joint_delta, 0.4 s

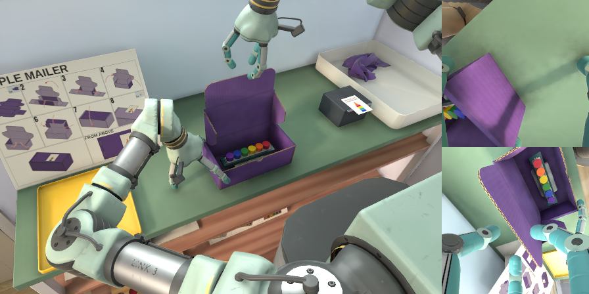R joints 115 8 -93 72 -110 109 88, 565 17 295, 19 8 -98, -51 86 -3, 45, tips 0 -31 147, 26 15 147, -26 15 147. L joints 64 44 -61 100 -125 103 109, 504 172 43, 0 -37 -93, 0 93 -37, 142, tips 0 88 143, 76 -43 144, -76 -44 144. Torso joints 317. Base. Camera 22 337 665, 62 -29 -73, -42 -91 0

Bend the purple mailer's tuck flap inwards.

R499482497463498495484500t500500500i500500500m500499500 L504492500503498503510500t500487504i499500501m502500501 B500500500
